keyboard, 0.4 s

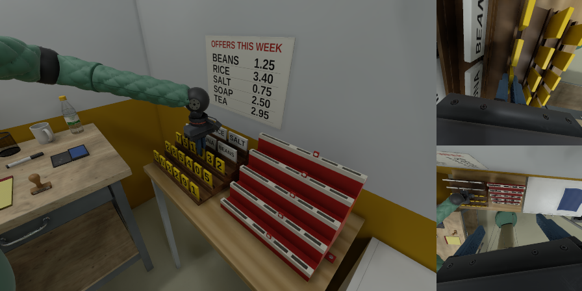R 211 -203 404, 0 100 0, 86 0 -51, 110. L -80 428 653, 0 100 0, -75 0 -66, 7. Camera 474, -1 53 85, 100 3 0

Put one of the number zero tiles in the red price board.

L> r18 x7
